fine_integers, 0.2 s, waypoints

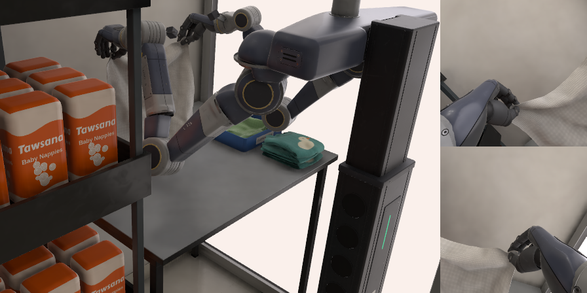R 615 -38 1163, 52 30 -80, 85 -9 52, 0, tips 16 45 122, 21 56 125, 4 54 124, -13 50 122, -28 52 109. L 613 229 1161, 56 -6 -83, -82 8 -56, 0, tips 17 -45 122, 22 -56 125, 4 -55 124, -13 -51 122, -27 -53 109. Base. Camera -556 1014 1560, 61 -66 -44, -71 -70 6
61508,-3796,116310,20090,20037,9116,0,1589,4509,12188,2084,5579,12549,436,5378,12436,-1259,4965,12196,-2803,5221,10908,61293,22914,116052,-17954,19837,-6116,0,1676,-4512,12176,2151,-5603,12538,389,-5473,12438,-1264,-5074,12164,-2749,-5299,10945,0,0,0

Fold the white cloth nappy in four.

64758,-4242,116110,19716,19891,8697,0,1731,5937,11555,1994,4298,12045,395,5039,12294,-1259,4959,12197,-2788,5379,10908,64689,23175,115852,-17951,19836,-6119,0,1718,-5639,11696,1982,-4545,12127,422,-5106,12257,-1265,-5068,12165,-2732,-5438,10946,-32,45,5
